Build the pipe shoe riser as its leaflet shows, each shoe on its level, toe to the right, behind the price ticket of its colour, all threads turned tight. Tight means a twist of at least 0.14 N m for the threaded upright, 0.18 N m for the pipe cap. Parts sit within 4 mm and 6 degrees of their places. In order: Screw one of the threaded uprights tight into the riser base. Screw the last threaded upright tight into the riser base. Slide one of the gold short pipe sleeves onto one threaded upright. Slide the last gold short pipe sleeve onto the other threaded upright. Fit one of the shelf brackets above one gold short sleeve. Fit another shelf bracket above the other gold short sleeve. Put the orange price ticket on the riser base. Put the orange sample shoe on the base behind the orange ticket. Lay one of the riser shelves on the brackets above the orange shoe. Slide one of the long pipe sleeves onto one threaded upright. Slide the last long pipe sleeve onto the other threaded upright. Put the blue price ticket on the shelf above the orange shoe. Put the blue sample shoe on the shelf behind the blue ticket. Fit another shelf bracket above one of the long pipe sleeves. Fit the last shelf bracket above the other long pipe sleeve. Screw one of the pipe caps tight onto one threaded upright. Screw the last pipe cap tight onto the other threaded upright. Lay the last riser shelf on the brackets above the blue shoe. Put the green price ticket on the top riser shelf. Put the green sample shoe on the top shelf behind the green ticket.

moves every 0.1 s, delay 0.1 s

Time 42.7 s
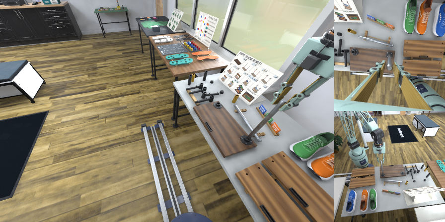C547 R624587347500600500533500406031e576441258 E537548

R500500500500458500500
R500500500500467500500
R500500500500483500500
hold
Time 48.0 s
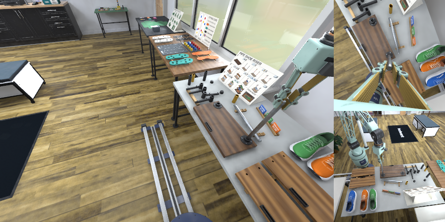C547 R624588347500600500596500472020e576441258 E537548

R500500500500500500500
hold
hold
hold
R500500500500500500511
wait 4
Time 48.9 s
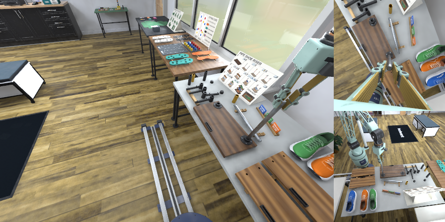C547 R624588347500600500596500472029e576441258 E537548

hold
R500500500500494500500
R500500500500479500500
R500499501500467500500
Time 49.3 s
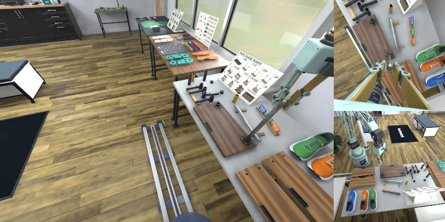C547 R624588347500600500597500475031e576441258 E537548

R500499501500461500500
R500500500500459500500
R500500500500458500500
R500500500500458500500
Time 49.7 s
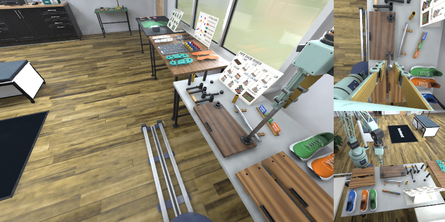C547 R624587347500600500596500528031e576441258 E537548

R500500500500458500500
R500500500500458500500
R500500500500458500500
R500500500500458500500
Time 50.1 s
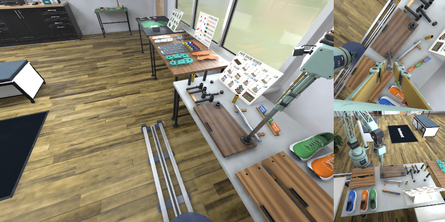C547 R624587347500600500562500579031e576441258 E537548

R500500500499458500500
R500500500499458500500
R500500500500458500500
R500500500500458500500
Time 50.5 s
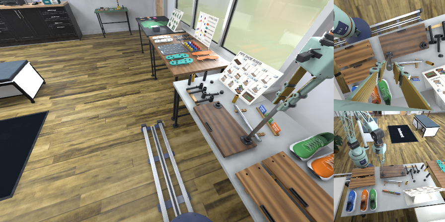C547 R624587347500600500504500600031e576441259 E537548

R500500500500458500500
R500500500500458500500
R500500499500458500500
R500500500500458500500
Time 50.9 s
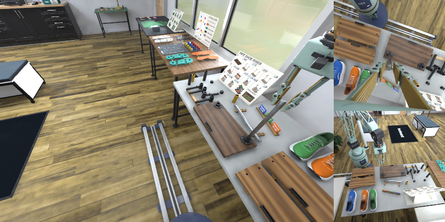C547 R624587347500600500445500583031e576441258 E537548

R500500501500458500500
R500500500500458500500
R500500500500458500500
R500500500500458500500
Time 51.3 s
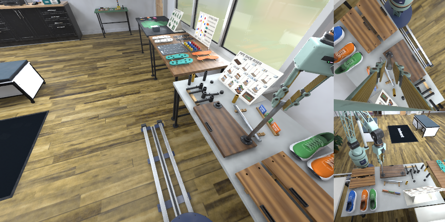C547 R624587347500600500406500535031e576441258 E537548

R500500500500458500500
R500500500500457500500
R500500500500458500500
R500500500500458500500
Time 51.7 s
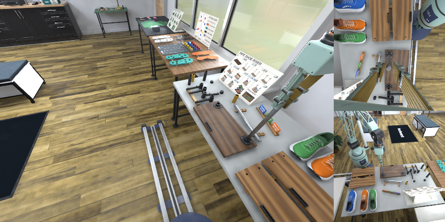C547 R624587347500600500404500474031e576441258 E537548

R500500500500458500500
R500500500500458500500
R500500500500458500500
R500500500500458500500
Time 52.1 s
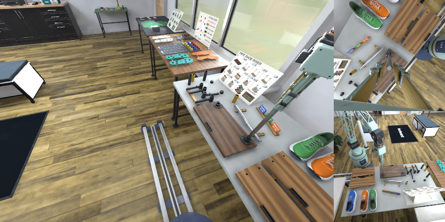C547 R624587347500600500437500422031e576441259 E537548

R500500500500458500500
R500500500500457500500
R500500500500458500500
R500500500500458500500
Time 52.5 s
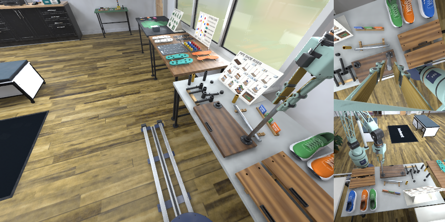C547 R624587347500600500495500400031e576441259 E537548

R500500500500458500500
R500500500500458500500
R500500500500458500500
R500500500500467500500
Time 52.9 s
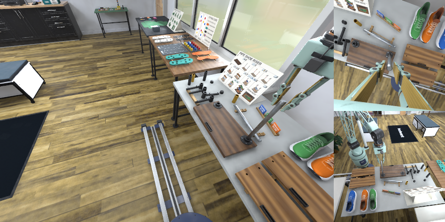C547 R624587347500600500554500416031e576441259 E537548

R500500500500484500500
hold
hold
R500500500500500500469
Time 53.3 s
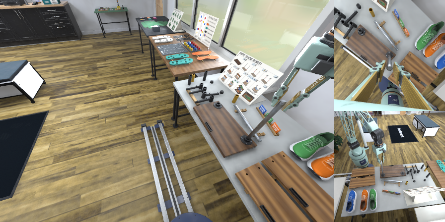C547 R624587347500600500577500436031e576441259 E537548

hold
hold
hold
hold
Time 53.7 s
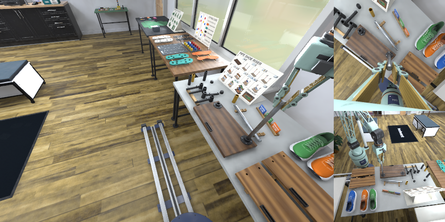C547 R624587347500600500577500436020e576441259 E537548

hold
R499500500500510500500
R499500500500526500500
R500500500500538500500
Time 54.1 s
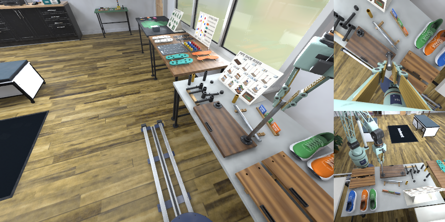C547 R624587347500600500570500428020e576441259 E537548

R500500500500543500500
R500500500500543500500
R499500500500542500500
R499500500500542500500
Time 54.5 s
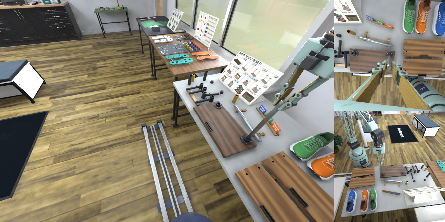C547 R624588347500600500516500401020e576441259 E537548

R500500500500542500500
R500500500500542500500
R500500500500543500500
R499500500500542500500
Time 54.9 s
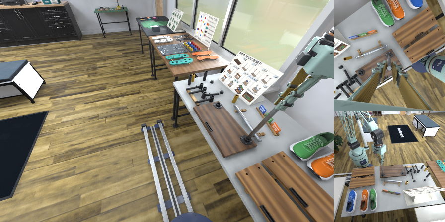C547 R624588347500600500455500411020e576441259 E537548

R499500500500542500500
R500500500500542500500
R500500500500543500500
R499500500500543500500
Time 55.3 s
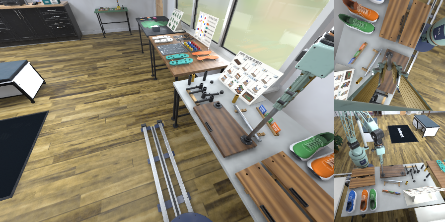C547 R624588347500600500411500454020e576441259 E537548

R499500500500542500500
R500500500500542500500
R500500500500542500500
R499500500500542500500
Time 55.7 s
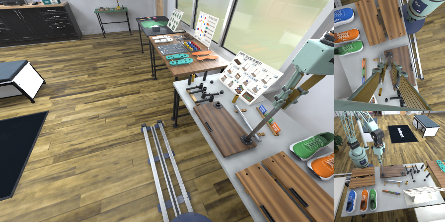C547 R624588347500600500401500515020e576441259 E537548

R499500500500542500500
R499500500500543500500
R500500500500543500500
R499500500500542500500
